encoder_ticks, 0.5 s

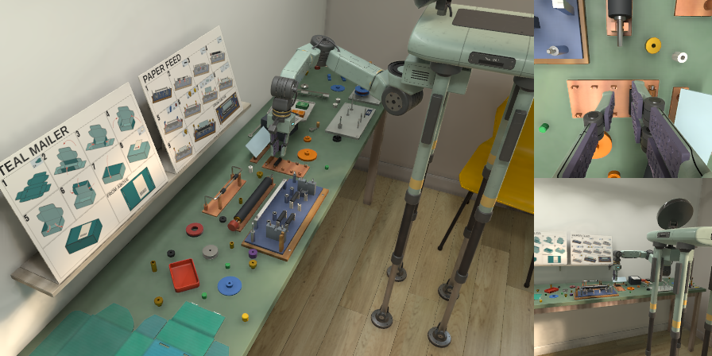R joints 19 102 -84 115 -79 90 6, 576 280 879, 4 1 -100, 100 0 4, 20. Torso joints 617. Base. Camera 16 1574 1826, 34 -72 -61, -91 -42 0
2269,3210,1091,3354,1149,3070,2116,20,617,0,0,2048

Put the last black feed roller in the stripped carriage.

2328,3166,1044,3356,1116,3048,2051,20,617,0,0,2048
